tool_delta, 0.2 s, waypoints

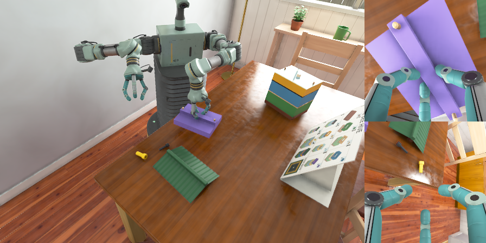R -203 605 824, 11 64 -76, -78 -41 -47, 50, tips 0 -33 146, 28 17 146, -28 17 146. L 103 701 824, 14 99 -9, -52 0 -85, 25, tips 0 27 147, 14 -10 145, -15 -10 145. Base. Camera 807, 2 68 74, 100 -3 0

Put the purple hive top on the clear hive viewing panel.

R500500500500500500501t500499500i501500501m499500501 L507499458500500500485t500488495i502507499m497505500 B500500500
